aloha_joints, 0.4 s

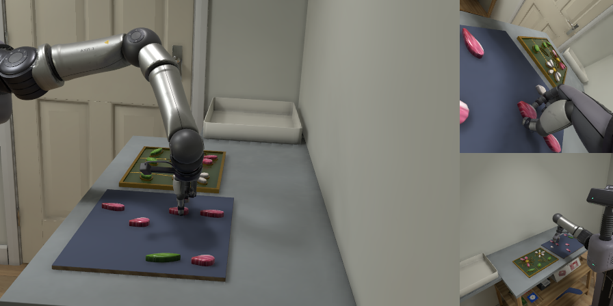R joints 128 57 -81 85 -105 87 19, 118 -558 25, 0 0 -100, 91 42 0, 11, tips 13 22 104, 13 56 105, 6 36 59, -8 34 53. Torso joints 741. Base. Camera -894 -1115 520, 87 38 -30, 42 -91 5
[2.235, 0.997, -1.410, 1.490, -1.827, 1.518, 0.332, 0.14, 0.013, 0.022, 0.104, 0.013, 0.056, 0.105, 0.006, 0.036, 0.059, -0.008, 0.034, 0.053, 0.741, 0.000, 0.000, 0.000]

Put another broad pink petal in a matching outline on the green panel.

[2.258, 0.852, -1.454, 1.658, -1.735, 1.504, 0.421, 0.00, 0.013, 0.033, 0.102, 0.014, 0.046, 0.103, 0.006, 0.036, 0.055, -0.008, 0.034, 0.050, 0.741, 0.000, 0.000, 0.000]
